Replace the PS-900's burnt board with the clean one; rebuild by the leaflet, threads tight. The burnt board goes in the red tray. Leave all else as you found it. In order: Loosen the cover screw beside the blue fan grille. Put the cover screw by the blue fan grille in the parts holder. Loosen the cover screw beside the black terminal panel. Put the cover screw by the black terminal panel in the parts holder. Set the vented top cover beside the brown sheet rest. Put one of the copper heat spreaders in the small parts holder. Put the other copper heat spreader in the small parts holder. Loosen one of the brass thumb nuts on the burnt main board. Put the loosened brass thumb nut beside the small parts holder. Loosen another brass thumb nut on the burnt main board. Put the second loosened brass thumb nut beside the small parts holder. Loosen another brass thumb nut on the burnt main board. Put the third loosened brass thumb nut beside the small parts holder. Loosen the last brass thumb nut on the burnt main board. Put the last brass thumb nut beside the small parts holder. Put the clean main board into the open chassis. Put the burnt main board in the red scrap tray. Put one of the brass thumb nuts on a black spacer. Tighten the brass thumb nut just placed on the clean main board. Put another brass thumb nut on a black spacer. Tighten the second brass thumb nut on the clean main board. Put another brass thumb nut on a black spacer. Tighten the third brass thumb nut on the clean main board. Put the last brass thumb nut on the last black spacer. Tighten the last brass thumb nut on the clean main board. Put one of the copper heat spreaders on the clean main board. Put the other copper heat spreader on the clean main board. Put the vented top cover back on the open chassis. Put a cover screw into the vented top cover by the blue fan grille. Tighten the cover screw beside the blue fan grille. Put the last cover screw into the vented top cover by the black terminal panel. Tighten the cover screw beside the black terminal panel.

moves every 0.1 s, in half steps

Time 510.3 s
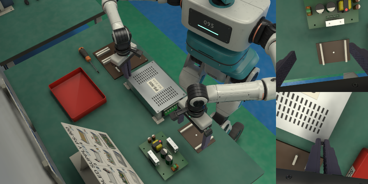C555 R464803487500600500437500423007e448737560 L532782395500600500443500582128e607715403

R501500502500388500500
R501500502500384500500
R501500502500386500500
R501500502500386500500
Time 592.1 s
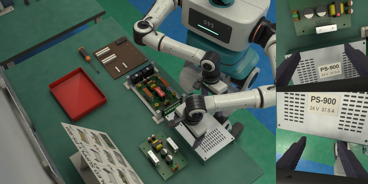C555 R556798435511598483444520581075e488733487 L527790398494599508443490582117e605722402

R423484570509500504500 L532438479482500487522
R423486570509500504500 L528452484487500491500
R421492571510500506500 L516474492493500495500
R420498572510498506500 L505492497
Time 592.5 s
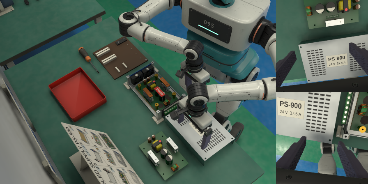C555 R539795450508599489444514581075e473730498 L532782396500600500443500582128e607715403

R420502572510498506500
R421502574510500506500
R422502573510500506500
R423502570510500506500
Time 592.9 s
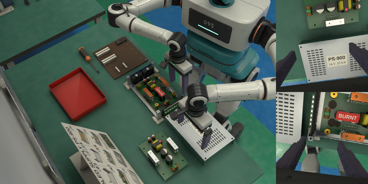C555 R522795465503600494443507582075e460730512 L532782396500600500443500582128e607715403

R430502562509500504500
R438504556509500504500
R454512541506500504500
R468520530506500504500
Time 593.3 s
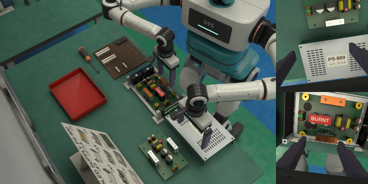C555 R510797476501600499443502582075e453731526 L532782396500600500443500582128e607715403

R483516515
hold
hold
hold
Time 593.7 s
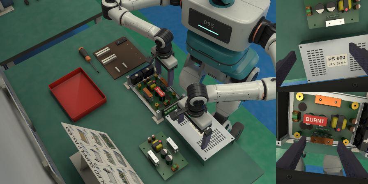C555 R508799477500600500443500582075e453732527 L532782396500600500443500582128e606715403

R502514499
R503528501
R501530502
R500522500e500502500
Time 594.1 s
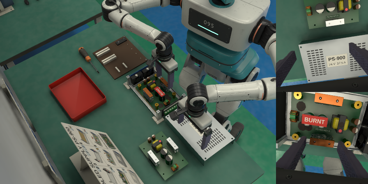C555 R508803477500600500443500582075e453734527 L532782396500600500443500582128e606715403

R500512500e500496500
Re500502500
hold
R500500500500500500460
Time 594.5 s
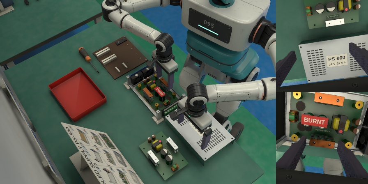C555 R508805477500600500443500582075e453734527 L532782396500600500443500582128e606715403

R500498500500500500460
R500500500500500500460
R500500500
R500500500500500500460
R500500500500500500490
R500498500500500500490
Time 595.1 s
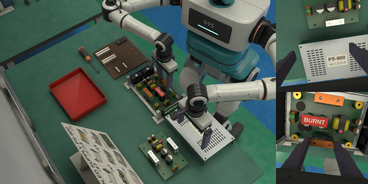C555 R508805477500600500443500582059e453734527 L532782396500600500443500582128e606715403

R500490500500500500490
R496478502
R486466516
R471462535
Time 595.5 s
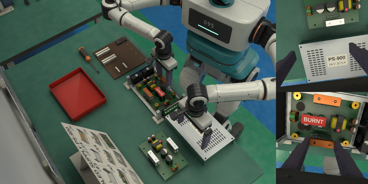C555 R507800478500600500443500582059e452732529 L532782395500600500443500582128e606715403

R451476558500502500500
R437496574
R430504582
R428506583e498510633
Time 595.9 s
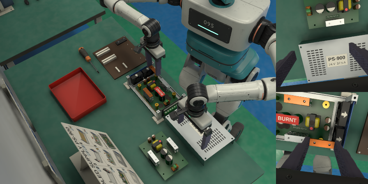C555 R494798493501600499443501582059e448733552 L532782396500600500443500582128e607715403

R430506582e511504633
R430506582
R430506582
R428508583
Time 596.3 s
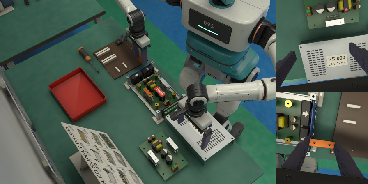C555 R478799511501600500443501582059e452736581 L532782396500600500443500582128e606716403

R430516582501502502500
R431522582
R431524582
R432526579
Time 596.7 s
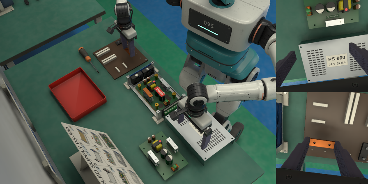C555 R463803528501600499444501583059e465739604 L532782396500600500443500582128e606716403

R438532569
R450540556
R469546536
R488550515
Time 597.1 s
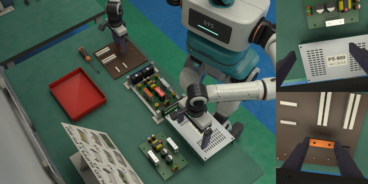C555 R452812540501600500444501583059e473739612 L532782396500600500443500582128e606716403

R497542504
R500528500
R500512500
hold
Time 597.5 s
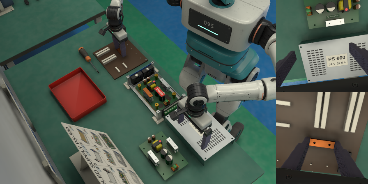C555 R451818541500600500444500583059e473738612 L532782396500600500443500582128e606716403

hold
R500502500500500500513
hold
hold
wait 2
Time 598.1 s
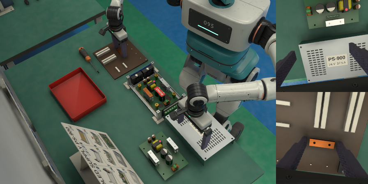C555 R451818541500600500444500583072e473738612 L532782396500600500443500582128e606716403

hold
R500494500
R500482500
R502464495
R508446485
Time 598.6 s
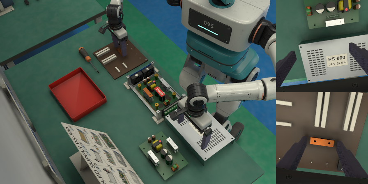C555 R452814541500600500444500583072e473738612 L532782396500600500443500582128e606716403

R517442462500500500503
R529454434
R538466411
R542474405
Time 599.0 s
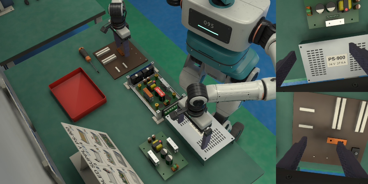C555 R456805530499600500444500583072e464738603 L532782396500600500443500582128e606716403

R544476404e437488406 Le502500499
R544478404e444482403
R541484403e452482396
R544494401499498498500
